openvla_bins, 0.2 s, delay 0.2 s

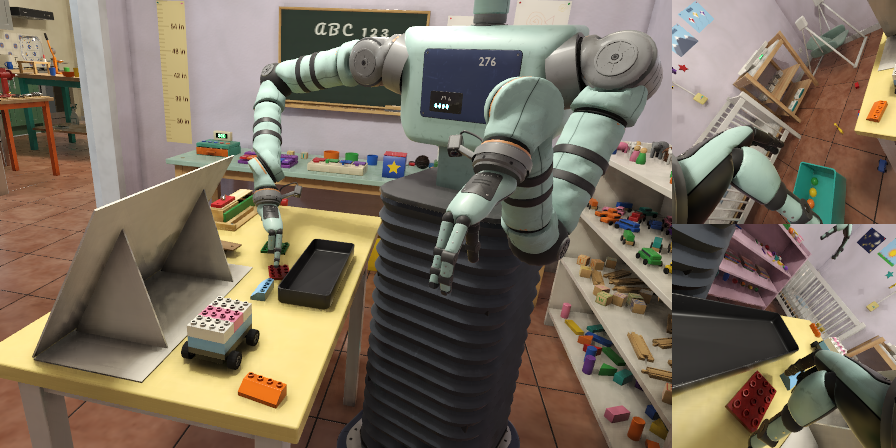R -140 71 1010, -5 94 33, 21 33 -92, 53, tips 13 -5 105, 13 85 105, 5 37 62. L 142 51 519, -5 94 33, 61 -23 75, 81, tips 13 10 103, 18 -89 104, 3 -90 105. Base. Camera 457, 5 -94 -33

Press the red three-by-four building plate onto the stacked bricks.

129 137 130 128 129 128 169 128 128 128 128 128 128 128 128 128 128 128 128 128 128 128 255 128 128 128 128 128 128 128 128 128 128 128 128
